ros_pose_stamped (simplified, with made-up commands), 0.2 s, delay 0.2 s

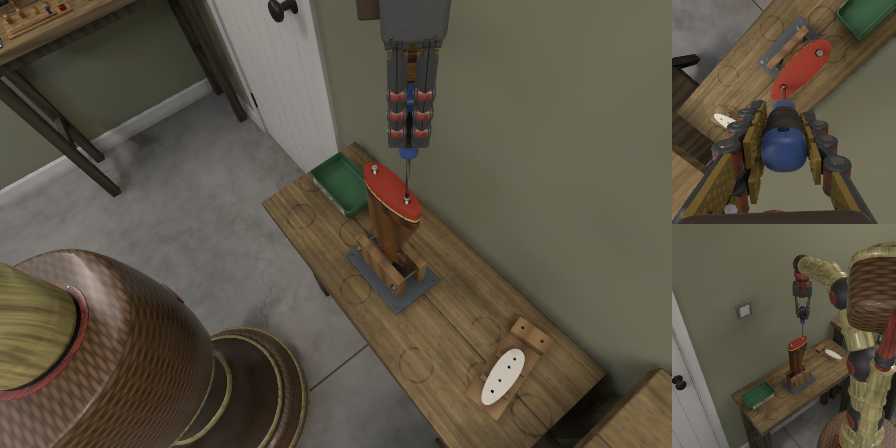R 542 -358 502, 1 0 -100, 85 52 1, 30. Base. Camera 267 -521 813, 32 40 -86, 62 -78 -13
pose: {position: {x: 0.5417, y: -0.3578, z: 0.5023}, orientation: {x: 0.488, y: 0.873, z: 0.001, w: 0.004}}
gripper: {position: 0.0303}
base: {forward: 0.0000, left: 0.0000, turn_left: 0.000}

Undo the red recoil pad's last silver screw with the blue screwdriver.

pose: {position: {x: 0.5418, y: -0.3574, z: 0.5087}, orientation: {x: 0.520, y: 0.854, z: 0.000, w: 0.005}}
gripper: {position: 0.0000}
base: {forward: 0.0000, left: -0.0001, turn_left: 0.000}
